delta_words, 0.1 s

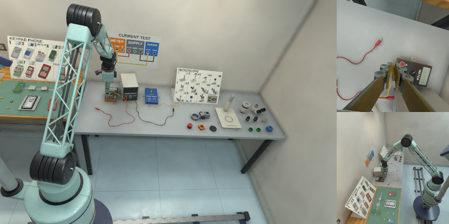R -292 1102 1281, -6 100 6, -20 -8 98, 11. Base. Camera 1940, 12 69 72, 98 -17 0

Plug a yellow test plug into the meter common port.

R up 5 away 16 tipaway 3 ccw 2 tipright 10 close 11 B500500500
